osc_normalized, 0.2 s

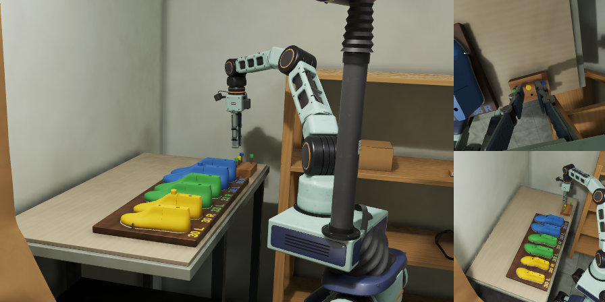R 543 -353 132, -2 -3 -100, 34 -94 2, 27. Base. Camera -472 1195 507, 55 -81 -22, -82 -57 3

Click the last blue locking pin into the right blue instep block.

[-0.002, -0.164, -0.028, 0.028, -0.019, 0.001, 0.60, 0.000, 0.000, 0.000]
